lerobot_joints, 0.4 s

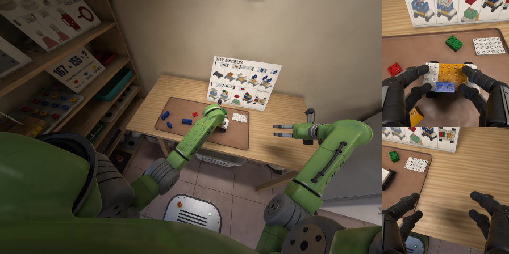R joints 28 -28 96 49 58 -108 87, 554 -343 173, 55 14 -82, 25 -97 0, 88, tips 18 -52 147, 18 51 147, -18 51 147, -18 -51 147. L joints -26 -14 69 54 13 -85 133, 613 -2 90, 62 -8 -78, -13 -99 0, 55, tips 18 35 147, 18 -36 147, -18 -33 146, -18 34 146. Torso joints 668. Base. Head 15 56. Camera 102 18 703, 54 15 -83, 26 -96 0
{"right_j1.pos": 28.4, "right_j2.pos": -28.4, "right_j3.pos": 96.3, "right_j4.pos": 48.6, "right_j5.pos": 57.6, "right_j6.pos": -108.5, "right_j7.pos": 87.2, "right_grip.pos": 69, "right_thumb_x.pos": 18.4, "right_thumb_y.pos": -52.1, "right_thumb_z.pos": 147.0, "right_index_x.pos": 18.4, "right_index_y.pos": 51.4, "right_index_z.pos": 147.0, "right_middle_x.pos": -18.4, "right_middle_y.pos": 51.3, "right_middle_z.pos": 147.0, "right_ring_x.pos": -18.4, "right_ring_y.pos": -51.5, "right_ring_z.pos": 146.9, "left_j1.pos": -25.5, "left_j2.pos": -14.5, "left_j3.pos": 69.1, "left_j4.pos": 54.1, "left_j5.pos": 12.7, "left_j6.pos": -85.3, "left_j7.pos": 132.9, "left_grip.pos": 44, "left_thumb_x.pos": 18.4, "left_thumb_y.pos": 35.4, "left_thumb_z.pos": 146.5, "left_index_x.pos": 18.4, "left_index_y.pos": -35.6, "left_index_z.pos": 146.5, "left_middle_x.pos": -18.4, "left_middle_y.pos": -33.2, "left_middle_z.pos": 146.0, "left_ring_x.pos": -18.4, "left_ring_y.pos": 33.5, "left_ring_z.pos": 146.4, "t1.pos": 667.8, "forward.pos": 0.0, "left.pos": 0.0, "turn_left.pos": 0.0, "pan.pos": 15.2, "tilt.pos": 55.6}

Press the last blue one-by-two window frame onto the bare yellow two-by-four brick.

{"right_j1.pos": 28.4, "right_j2.pos": -28.4, "right_j3.pos": 96.3, "right_j4.pos": 48.6, "right_j5.pos": 57.6, "right_j6.pos": -108.4, "right_j7.pos": 87.1, "right_grip.pos": 70, "right_thumb_x.pos": 18.4, "right_thumb_y.pos": -52.2, "right_thumb_z.pos": 147.0, "right_index_x.pos": 18.4, "right_index_y.pos": 51.7, "right_index_z.pos": 147.0, "right_middle_x.pos": -18.4, "right_middle_y.pos": 50.9, "right_middle_z.pos": 146.9, "right_ring_x.pos": -18.4, "right_ring_y.pos": -51.8, "right_ring_z.pos": 146.8, "left_j1.pos": -25.6, "left_j2.pos": -14.6, "left_j3.pos": 69.6, "left_j4.pos": 54.3, "left_j5.pos": 12.9, "left_j6.pos": -85.9, "left_j7.pos": 133.1, "left_grip.pos": 44, "left_thumb_x.pos": 18.4, "left_thumb_y.pos": 35.2, "left_thumb_z.pos": 146.5, "left_index_x.pos": 18.4, "left_index_y.pos": -35.5, "left_index_z.pos": 146.5, "left_middle_x.pos": -18.4, "left_middle_y.pos": -36.1, "left_middle_z.pos": 146.8, "left_ring_x.pos": -18.4, "left_ring_y.pos": 35.7, "left_ring_z.pos": 146.7, "t1.pos": 667.9, "forward.pos": -0.3, "left.pos": 0.1, "turn_left.pos": 0.0, "pan.pos": 15.3, "tilt.pos": 55.6}
